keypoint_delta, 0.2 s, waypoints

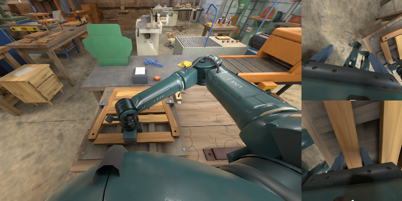R -77 464 204, 1 100 0, -3 0 100, 48. L -405 233 18, 0 100 1, 68 0 73, 110. Base. Head -17 46. Camera 502, 0 72 69, 100 0 0

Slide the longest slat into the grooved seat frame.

R499500534500500512500500488 L500500500 B500500500 E500500
